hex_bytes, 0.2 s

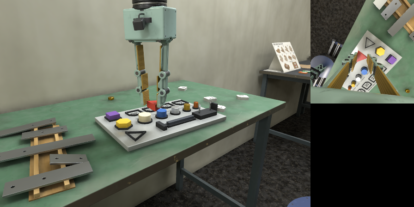R -8 178 612, 2 100 1, -88 2 47, 41. Base. Camera 1153, 0 31 95, 100 0 0

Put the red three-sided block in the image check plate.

9AA9098C181B7FE7BED66800800800
